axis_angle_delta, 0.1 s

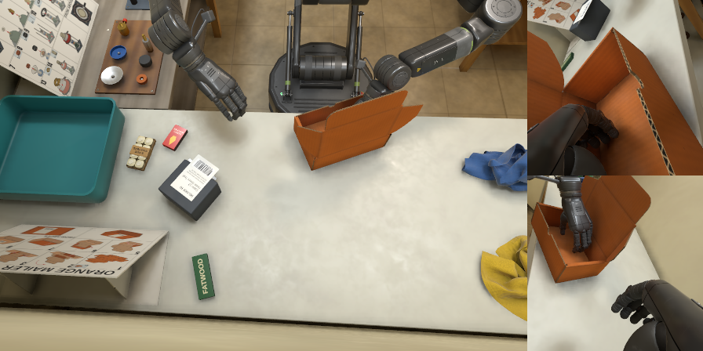R 588 -312 933, 5 7 -100, 54 84 9, 66, tips 15 6 124, 21 87 125, 4 88 125, -12 88 122, -27 87 110. L 600 26 778, 22 12 -97, -54 84 -2, 67, tips 15 -5 124, 20 -86 125, 4 -87 125, -12 -88 122, -26 -89 109. Base. Camera 1103 -159 1709, -37 -6 -93, -6 100 -4

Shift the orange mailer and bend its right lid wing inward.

right position: 0.1 0.0 -0.1; rotation: -0.45 0.12 -0.88 0.2; gripper: 6.6; thumb: 0.0 0.0 0.0; index: 0.0 0.0 0.1; middle: 0.0 -0.1 0.0; little: -0.1 0.2 -0.1
left position: -0.1 0.2 0.8; rotation: -0.64 -0.48 0.60 0.3; gripper: 6.4; thumb: -0.1 -0.3 0.0; index: 0.0 0.0 0.1; middle: 0.0 0.0 0.0; ring: 0.0 0.0 0.0; little: -0.1 -0.1 0.0
base: 0.0 0.0 0.0
